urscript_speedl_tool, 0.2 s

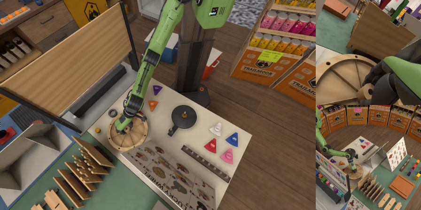R -229 776 249, -1 100 0, -84 -1 -54, 25, tips 15 25 124, 25 64 126, 6 67 125, -10 41 59. Base. Camera 849, -6 89 46, 100 6 0

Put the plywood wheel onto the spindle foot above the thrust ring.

speedl(in_tool([-0.002, 0.000, -0.230, -0.04, -0.02, 0.24]), a=5)
rq_move(228)
set_thumb([0.002, 0.024, -0.015])
set_index([-0.001, -0.007, -0.003])
set_middle([0.000, -0.012, -0.007])
set_ring([0.000, 0.003, -0.005])
set_base([0.000, 0.000, 0.00])
